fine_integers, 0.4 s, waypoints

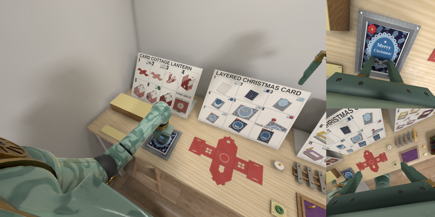R 604 -215 418, 0 0 -100, -17 -99 0, 110. L 444 236 31, -1 1 -100, 0 -100 -1, 40. Base. Head 29 46. Camera 107 39 659, 61 33 -72, 48 -88 0
60427,-21534,41773,31305,-2605,-18,11000,44423,23592,3133,-31327,38,86,4000,0,0,0,4998,7987

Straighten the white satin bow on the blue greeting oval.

60422,-21532,41772,31306,-2605,-9,11000,44481,23637,2790,-31333,30,60,3516,1,-1,0,4995,7987
